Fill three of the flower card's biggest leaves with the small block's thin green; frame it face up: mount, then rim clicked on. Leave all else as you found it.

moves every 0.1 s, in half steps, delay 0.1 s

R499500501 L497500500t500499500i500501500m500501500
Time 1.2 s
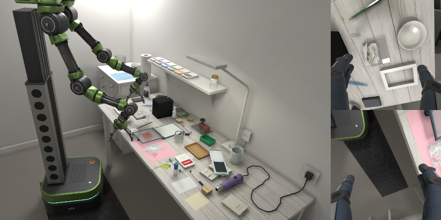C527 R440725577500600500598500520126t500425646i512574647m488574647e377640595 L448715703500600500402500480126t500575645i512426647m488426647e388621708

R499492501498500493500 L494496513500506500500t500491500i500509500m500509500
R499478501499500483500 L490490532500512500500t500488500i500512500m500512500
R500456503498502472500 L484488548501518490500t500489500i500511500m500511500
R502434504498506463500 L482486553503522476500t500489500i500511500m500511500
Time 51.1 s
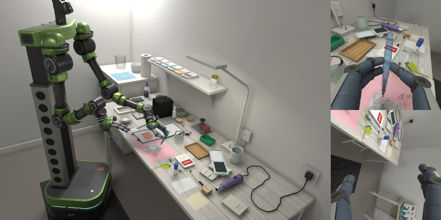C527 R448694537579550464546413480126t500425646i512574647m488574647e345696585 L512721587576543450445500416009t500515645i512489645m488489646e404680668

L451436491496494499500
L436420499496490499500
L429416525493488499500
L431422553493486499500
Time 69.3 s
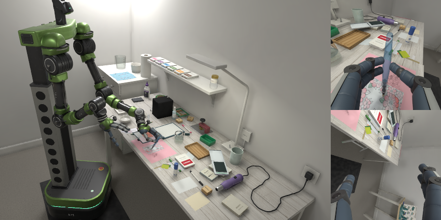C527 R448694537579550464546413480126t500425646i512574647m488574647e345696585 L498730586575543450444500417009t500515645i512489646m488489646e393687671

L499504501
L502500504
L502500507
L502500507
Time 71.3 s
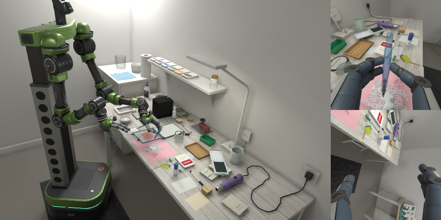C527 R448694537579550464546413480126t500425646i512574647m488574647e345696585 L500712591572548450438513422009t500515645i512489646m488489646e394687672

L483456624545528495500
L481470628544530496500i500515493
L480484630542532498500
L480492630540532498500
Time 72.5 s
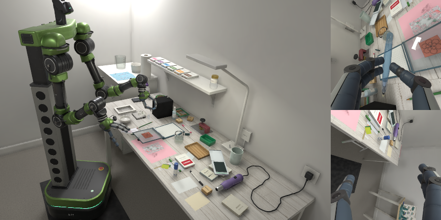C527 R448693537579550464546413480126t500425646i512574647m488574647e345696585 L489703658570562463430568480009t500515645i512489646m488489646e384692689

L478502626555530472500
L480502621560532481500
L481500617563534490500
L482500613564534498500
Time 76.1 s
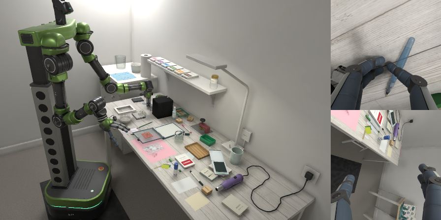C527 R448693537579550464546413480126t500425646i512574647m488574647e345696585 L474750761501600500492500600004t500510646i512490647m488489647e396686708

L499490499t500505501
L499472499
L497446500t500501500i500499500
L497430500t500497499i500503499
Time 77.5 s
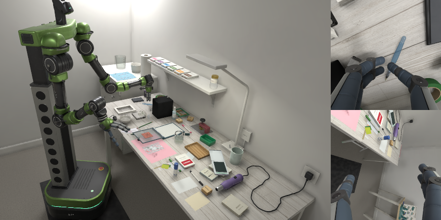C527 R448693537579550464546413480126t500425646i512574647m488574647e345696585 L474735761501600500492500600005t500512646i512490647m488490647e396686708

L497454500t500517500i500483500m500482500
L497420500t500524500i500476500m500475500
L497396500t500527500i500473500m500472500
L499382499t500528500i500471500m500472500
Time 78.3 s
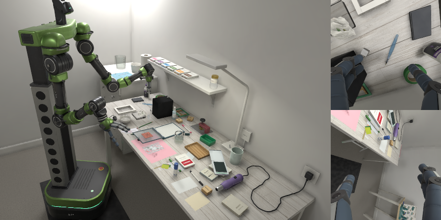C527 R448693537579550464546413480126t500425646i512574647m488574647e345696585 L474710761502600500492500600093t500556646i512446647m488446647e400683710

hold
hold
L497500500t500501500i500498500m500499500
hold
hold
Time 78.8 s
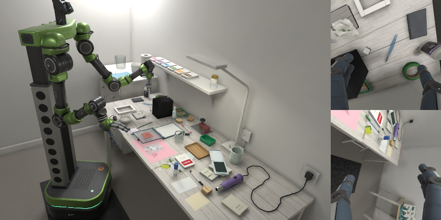C527 R448693537579550464546413480126t500425646i512574647m488574647e345696585 L474703761501600500492500600126t500575645i512426646m488426646e402682711

B502497501
B505492502
B509486503
B512480504
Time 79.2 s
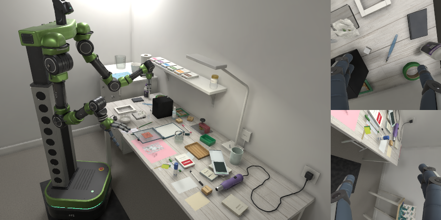C527 R450693536579550464546413480126t500425646i512574647m488574647e346696583 L474703760501600500491501600126t500575645i512426646m488426646e403682710

B515474505
B519468506
B522463508
B525459509
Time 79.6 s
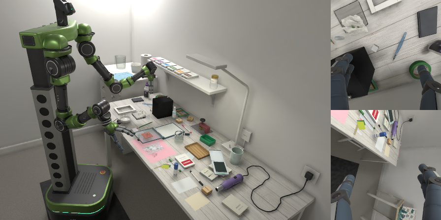C527 R458693525580550466546413481126t500425646i512574647m488574647e353696572 L479703749501600500490500599126t500575645i512426646m488426646e408682700

B527455509
B530451510
B532448511
B534445512
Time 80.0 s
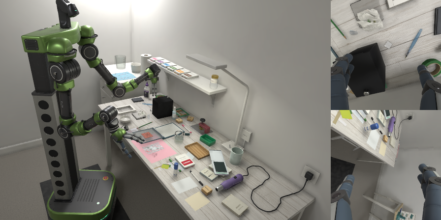C527 R473693509581550468546413482126t500425646i512574647m488574647e366696554 L487703733501600500487500599126t500575645i512426646m488426646e417682683

B535442512
B536440513
B537438513
B538438513
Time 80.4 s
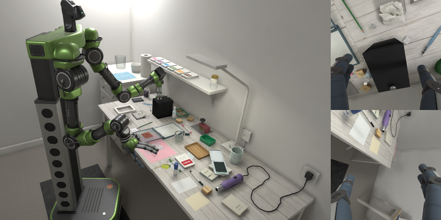C527 R493693488582550471547413484126t500425646i512574647m488574647e383696530 L498703713501600500483500599126t500575645i512426646m488426646e430682660

B539438513
B538438513
B537438513
B537440513
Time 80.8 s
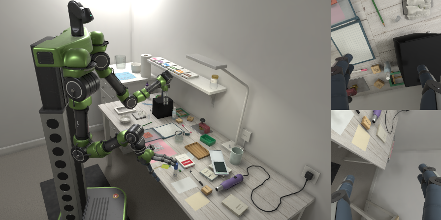C527 R511693470583550474548413485126t500425646i512574647m488574647e403696504 L509703695501600500480500598126t500575645i512426646m488426646e444682637

B536442512
B534444512
B532447511
B530451510
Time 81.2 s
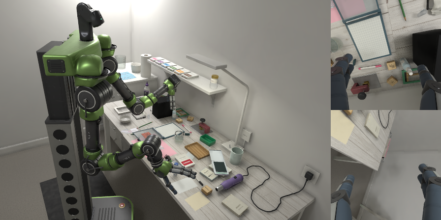C527 R535694448584550478548413487126t500425646i512574647m488574647e423696481 L523703673501600500476500597126t500575645i512426646m488426646e459682615

B527455509
B524460509
B522464508
B519469507
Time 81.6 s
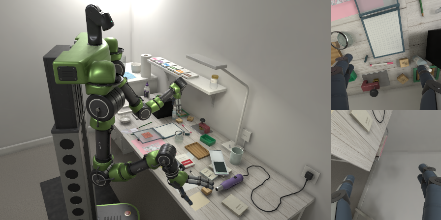C527 R551694435584550480549413489126t500425646i512574647m488574647e439696464 L533703659501600500473500596126t500575645i512426646m488426646e471682599

B515474505
B512480504
B509486503
B505492502
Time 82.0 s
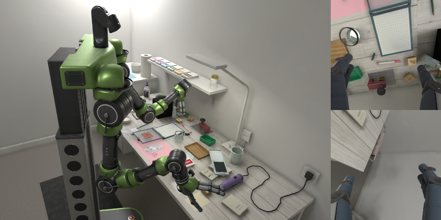C527 R560694427585550481549413489126t500425646i512574647m488574647e448696454 L539703651501600500472500596126t500575645i512426646m488426646e478682589

hold
hold
hold
hold
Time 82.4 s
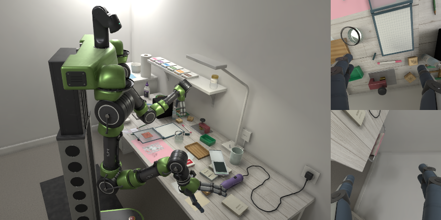C527 R561693427585550481549413490126t500425646i512574647m488574647e450696452 L539703651501600500471500596126t500575645i512426646m488426646e479682587

hold
hold
hold
hold
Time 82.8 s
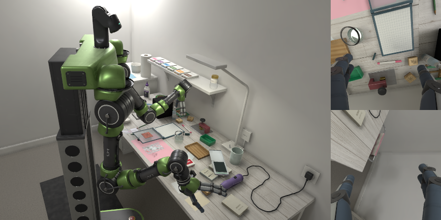C527 R561693427585550481549413490126t500425646i512574647m488574647e450696452 L539703651501600500471500596126t500575645i512426646m488426646e479682587

L506508484500510500500
L518518465500522500500
L532530437500538500500
L542540420500548500500
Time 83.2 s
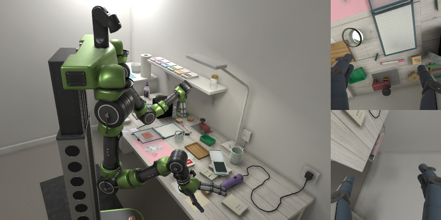C527 R561693427585550481549413490126t500425646i512574647m488574647e450696452 L541705647501600500479500598126t500575645i512426646m488426646e479683586

L549544407500556500500
L551548404500560500500
L551550401500562500500
L554550401501562499500
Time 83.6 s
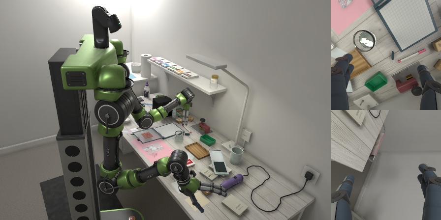C527 R561693427585550481549413490126t500425646i512574647m488574647e450696452 L549711634500600500508500600126t500575645i512426646m488426646e476686578

L554550401501562499500
L553550399500562500500
L553548399500562500500
L551548401499560499500
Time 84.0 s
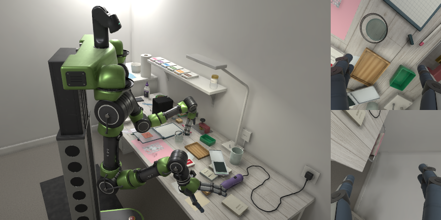C527 R561693427585550481549413490126t500425646i512574647m488574647e450696452 L559720616500600501545500589126t500575645i512426646m488426646e473689571

L551548404499560499500
L549546410499556499500
L540538426499546499500
L530526446499534499500
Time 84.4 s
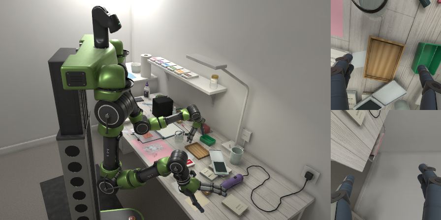C527 R561693427585550481549413490126t500425646i512574647m488574647e450696452 L570729597500600500577500564126t500575645i512426646m488426646e473689567

L515514471
hold
hold
L497502500
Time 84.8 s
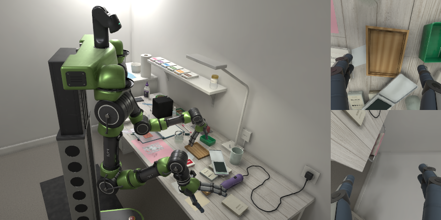C527 R561693427585550481549413490126t500425646i512574647m488574647e450696452 L573732592500600500583500555126t500575645i512426646m488426646e474689566

hold
L497504500
L499518499500502500500
L500534497
L500556494
L500570494
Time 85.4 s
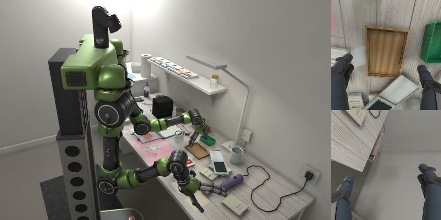C527 R561693427585550481549413490126t500425646i512574647m488574647e450696452 L573734592500600500584500555126t500575645i512426646m488426646e474689565

L498566496501500499500
L500554497
L499540499
L499532499
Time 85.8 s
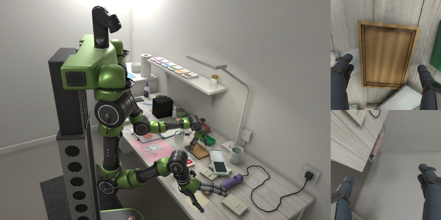C527 R561693427585550481549413490126t500425646i512574647m488574647e450696452 L573745591500600500584500555126t500575645i512426646m488426646e473690565

L497520500
hold
hold
hold
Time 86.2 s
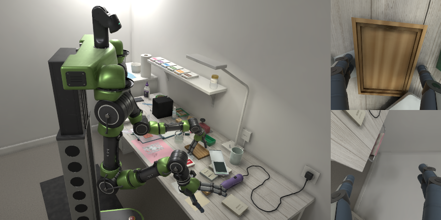C527 R561693427585550481549413490126t500425646i512574647m488574647e450696452 L573750591500600500584500554126t500575645i512426646m488426646e473690565

L500500500t500495500i500505500m500505500
Lt500488500i500512500m500512500
Lt500491501i500507501m500507501
Lt500495501i500503501m500503501
Lt500491503i500506502m500507502
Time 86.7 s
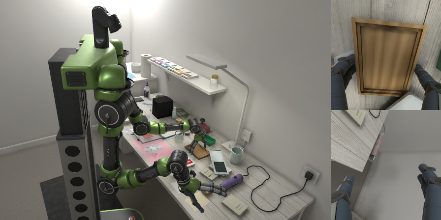C527 R561693427585550481549413490126t500425646i512574647m488574647e450696452 L573750591500600500584500554116t500566646i512434647m488434647e473690565

Lt500484503i500513503m500514503
Lt500484503
Lt500484502i500513502m500514502
Li500514502m500515502
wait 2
Lt500483502m500514502
L497498500
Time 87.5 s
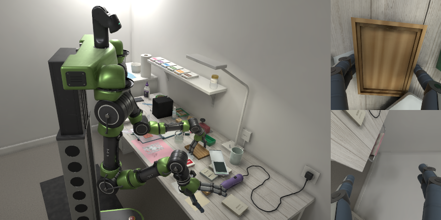C527 R561693427585550481549413490126t500425646i512574647m488574647e450696452 L573750591500600500584500554112t500564646i512435647m488435647e473690565

L489498503
L476496508
L464496513
L458498516
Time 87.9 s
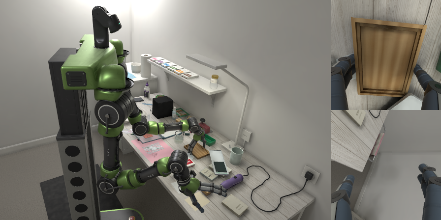C527 R561693427585550481549413490126t500425646i512574647m488574647e450696452 L571749592500600500584500554112t500564646i512435647m488435647e472690565

L467498513
L479492508
L490464505
L496442502500496500500
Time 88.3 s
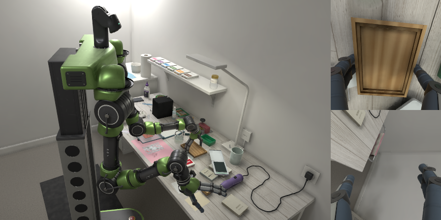C527 R561693427585550481549413490126t500425646i512574647m488574647e450696452 L566748594501600500584499554112t500564646i512435647m488435647e466692565

L504440498500478500500
L513458498500458500500
L518478498500440500500
L521490497500432500500
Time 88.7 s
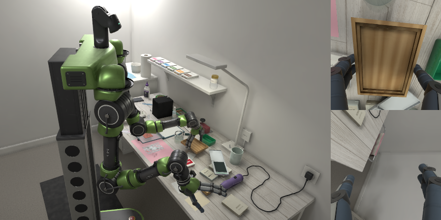C527 R561693427585550481549413490126t500425646i512574647m488574647e450696452 L567739594501600500574499567112t500564646i512435647m488435647e468691565

L521494497500428500500
L522494496500430500500
L520494499500430500500
L516496501500430500500
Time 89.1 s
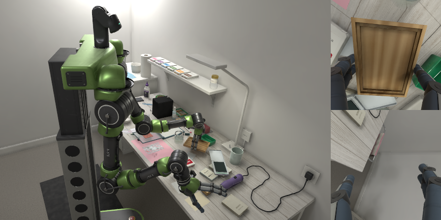C527 R561693427585550481549413490126t500425646i512574647m488574647e450696452 L571738594500600500539500592112t500564646i512435647m488435647e477688564

L507498504501428501500
L498502509501428501500
L489506512500428500500
L484508515500430500500
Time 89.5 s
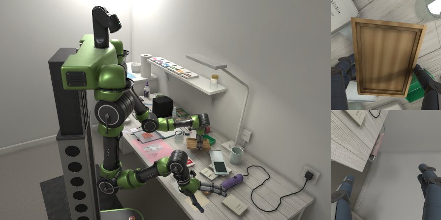C527 R561693427585550481549413490126t500425646i512574647m488574647e450696452 L572737594500600500496499600112t500564646i512435647m488435647e486684565

L482508517500430500500
L482510517500432500500
L485520514500446500500
L489532509499462501500
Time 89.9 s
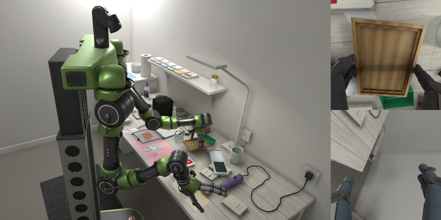C527 R561693427585550481549413490126t500425646i512574647m488574647e450696452 L569739597500600500455500590112t500564646i512435647m488435647e491680567

L493538505499480501500
L496538502
L497536500
L500532500
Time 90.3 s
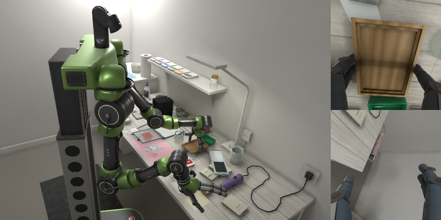C527 R561693427585550481549413490126t500425646i512574647m488574647e450696452 L568746598499600500444500583112t500564646i512435647m488435647e494678568

L499522499
hold
L497504500
hold
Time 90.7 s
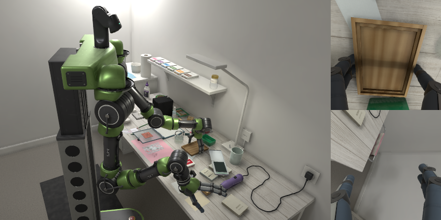C527 R561693427585550481549413490126t500425646i512574647m488574647e450696452 L568749598499600500445500583112t500564646i512435647m488435647e495678568

hold
Lt500492501i500507501m500507501
L499502499t500499500i500500501m500500501
Lt500501500i500498500m500498500
Lt500503500i500497500m500497500
Lt500504500i500497500m500497500
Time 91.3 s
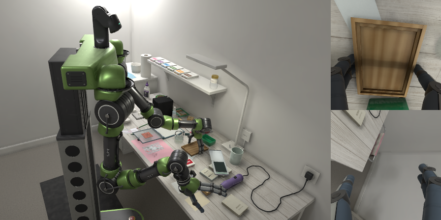C527 R561693427585550481549413490126t500425646i512574647m488574647e450696452 L568750598499600500445500583115t500565646i512433647m488433647e495678568

Lt500508500i500495500m500494500
Lt500507500
L499502501t500505500i500497500
Lt500502500
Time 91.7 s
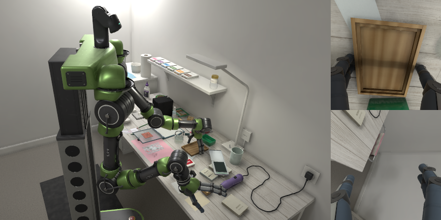C527 R561693427585550481549413490126t500425646i512574647m488574647e450696452 L568749598499600500445500583126t500574646i512427647m488426647e495678568

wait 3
L499492499
L499474499
L499452499
L497430500
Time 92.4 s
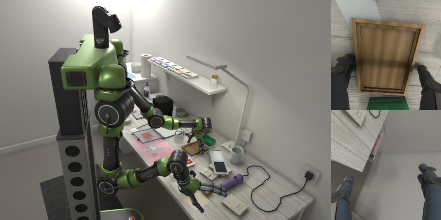C527 R561693427585550481549413490126t500425646i512574647m488574647e450696452 L568748598499600500445500583126t500575646i512426647m488426647e494678568

L497426500
L497436500
L497458500500500500500
L500478500
